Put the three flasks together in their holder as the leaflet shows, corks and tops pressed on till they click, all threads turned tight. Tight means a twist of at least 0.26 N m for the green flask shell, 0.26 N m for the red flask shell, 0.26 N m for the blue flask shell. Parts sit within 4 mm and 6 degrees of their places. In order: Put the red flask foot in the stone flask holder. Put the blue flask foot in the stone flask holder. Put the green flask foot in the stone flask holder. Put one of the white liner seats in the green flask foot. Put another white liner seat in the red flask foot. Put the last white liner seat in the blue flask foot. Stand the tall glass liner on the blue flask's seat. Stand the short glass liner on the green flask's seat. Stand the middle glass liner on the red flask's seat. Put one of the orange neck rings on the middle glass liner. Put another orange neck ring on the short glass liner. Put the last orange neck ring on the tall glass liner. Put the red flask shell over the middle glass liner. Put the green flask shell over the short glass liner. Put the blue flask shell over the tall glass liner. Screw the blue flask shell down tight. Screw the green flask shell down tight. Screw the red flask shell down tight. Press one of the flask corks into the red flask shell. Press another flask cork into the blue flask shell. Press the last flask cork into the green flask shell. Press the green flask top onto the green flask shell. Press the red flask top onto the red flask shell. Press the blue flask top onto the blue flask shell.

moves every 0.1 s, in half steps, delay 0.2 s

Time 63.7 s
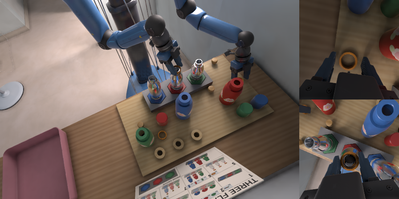C563 R507655363532592478443500418044e423635407 L592700366514592463407500464062e525634440

R499508502
hold
R500500500 L499500502
hold
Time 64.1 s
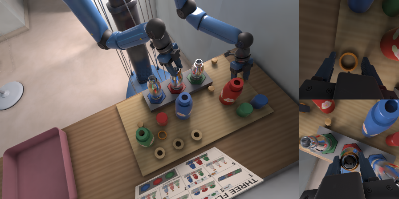C563 R507658363532592478443500418044e422636408 L592701366514592463407500464062e525633440

hold
R500500500500500500518 L500500500500500500479
hold
hold
hold
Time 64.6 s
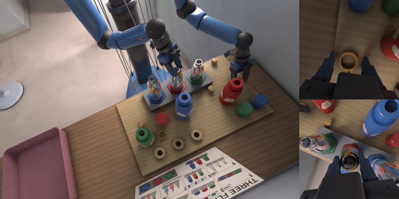C563 R507658363532592478443500418044e422636408 L592701366514592463407500464062e525633440

hold
hold
R500496500 L500496500
R500482500500502500500 L497484500
R500464497500508500495 L489472501
